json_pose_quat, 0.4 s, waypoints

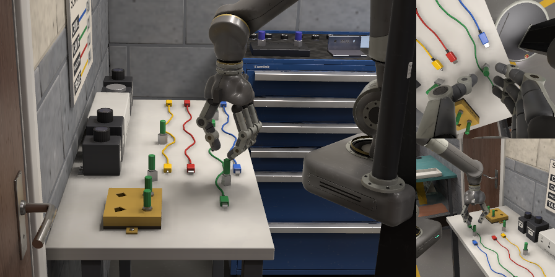R 300 266 954, 0 0 -100, -94 -33 0, 33, tips 0 -29 176, 30 28 178, 0 27 178, -30 28 178. Base. Camera -770 1349 1553, 67 -64 -36, -68 -73 3
{"arm": {"position": [0.300, 0.266, 0.954], "rotation": [0.002, 0.815, -0.579, -0.001], "gripper": 0.033, "thumb": [0.000, -0.029, 0.176], "index": [0.030, 0.028, 0.178], "middle": [0.000, 0.027, 0.178], "ring": [-0.030, 0.028, 0.178]}, "base": [0.000, 0.000, 0.000]}

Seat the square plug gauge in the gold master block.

{"arm": {"position": [0.299, 0.266, 0.912], "ring": [-0.030, 0.027, 0.178]}}
